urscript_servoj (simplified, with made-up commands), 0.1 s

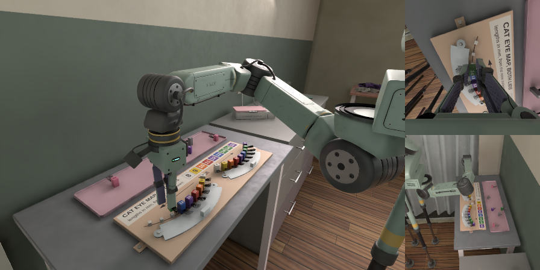R joints 29 109 -79 120 -68 90 18, 556 228 62, 0 -1 -100, 97 -26 1, 14. Torso joints 557. Base. Camera 243 509 391, 56 -74 -38, -79 -61 1
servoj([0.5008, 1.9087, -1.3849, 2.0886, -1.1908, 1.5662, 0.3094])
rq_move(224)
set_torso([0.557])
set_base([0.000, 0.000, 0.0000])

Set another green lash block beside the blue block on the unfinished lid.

servoj([0.5058, 1.8990, -1.3940, 2.1001, -1.2034, 1.5519, 0.3153])
rq_move(236)
set_base([0.000, 0.000, 0.0001])
